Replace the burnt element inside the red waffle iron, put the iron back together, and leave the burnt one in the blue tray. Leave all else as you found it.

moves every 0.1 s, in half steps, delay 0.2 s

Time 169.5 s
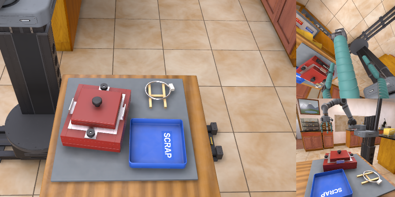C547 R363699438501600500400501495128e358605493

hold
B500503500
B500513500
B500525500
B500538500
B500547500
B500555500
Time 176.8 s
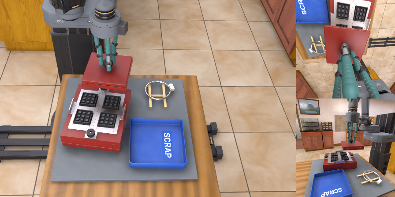C547 R476701488501600499427500432034e442596526

R532524595
R527554580
R519580551e549504473
R509596524e564514442
R500604508e574530431
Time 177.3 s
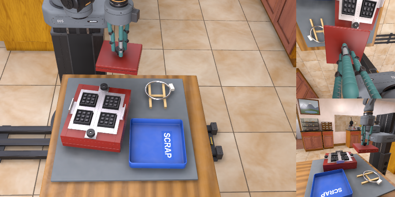C547 R484711510500600499427499432034e447596532

R499604502e578546440
R499594502501500498500e570556455
R498580501e561556466
R499558498e538544479
R499538498e517534487
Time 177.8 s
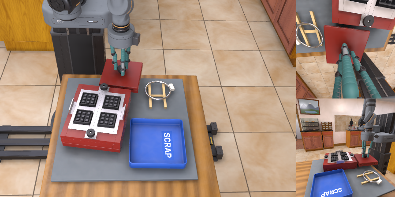C547 R484738511500600500427500432034e468608517

R498522501e506522492
R498510501e501512496
R500504500e498506499
hold
hold
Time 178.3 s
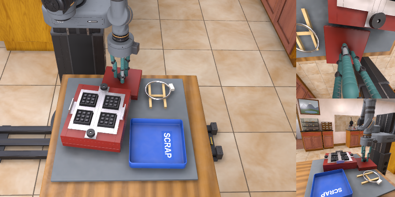C547 R484744511500600500427500432034e471613515

hold
R501500502500500500521
hold
hold
hold
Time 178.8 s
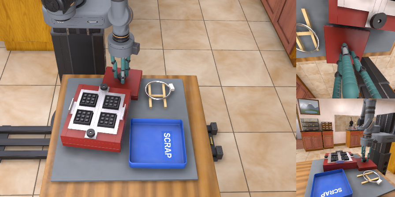C547 R484744511500600500427500432042e471613516

hold
hold
R498498501
R500488500
R499472498e461484509
R499446498500502500500e432470518
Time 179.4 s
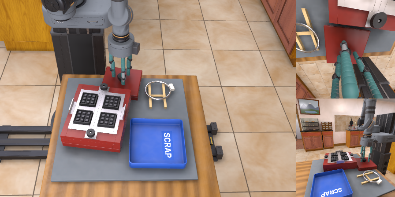C547 R484744511500600500427500432055e470613516

R494424493500504500500e418460519
R485418477502512499500e413460508
R476424459502522499484
R464446442500532500500
R460472434501536502500
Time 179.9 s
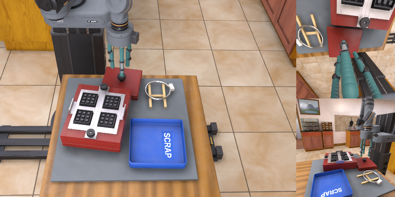C547 R482727508501600500423501437055e449603519

R458486433501538502500
R460494434500536500500
R465514444498530501500
R473534458499522502500
R488540479499512502500
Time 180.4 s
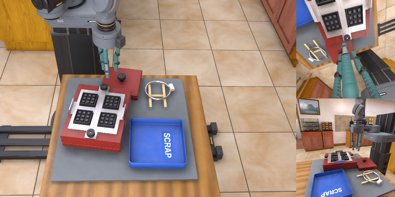C547 R471721491501600501406502465039e440603513

R498534492
R500522500
R498512501499500498500
R500506500
hold
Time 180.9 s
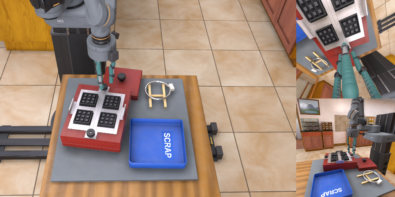C547 R469729487500600500404500473039e443606507

hold
hold
hold
R498502501500506500500
R498506501500512500500
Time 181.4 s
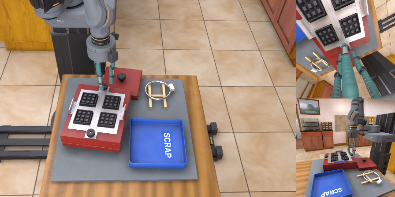C547 R469729487501600500404501473039e444607507

R498510501500514500500
R498512501500512500500
R500510500
R502508499500510500500
R500504500500546500500
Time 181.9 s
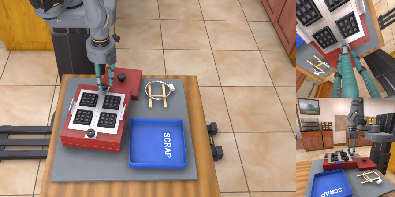C547 R468732487501600500402501482039e445608506

R500504500500588500500
R500504500500606500500
R500504500502610499500
R500504500502612499500
R500504500500612500500
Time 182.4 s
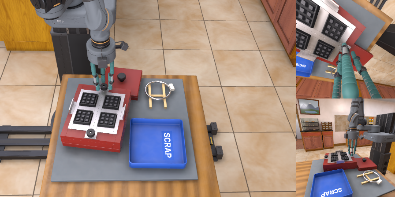C547 R468733487501600500416500554039e446608505

R500504500500610500500
R501504502500610500500
R498504501500610500500
R500504500500602500479
R500504500502564501500
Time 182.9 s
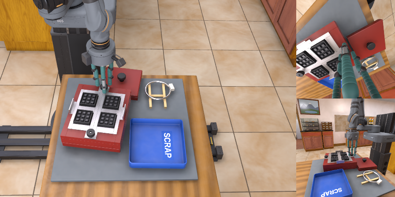C547 R468734487501600500506500600039e449608504

R502504499500522500500
hold
hold
R500500500
hold
